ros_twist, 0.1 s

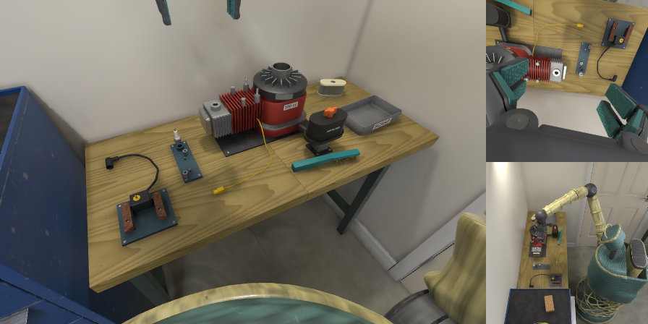R 630 -94 366, 0 0 -100, 0 100 0, 112. Base. Camera 127 -24 501, 66 -20 -72, -29 -96 0

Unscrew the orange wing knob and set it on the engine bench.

twist: {linear: {x: 0.000, y: 0.000, z: 0.000}, angular: {x: 0.00, y: 0.00, z: 0.00}}
gripper: {position: 0.112}
cmd_vel: {linear: {x: 0.000, y: 0.000}, angular: {z: -0.50}}
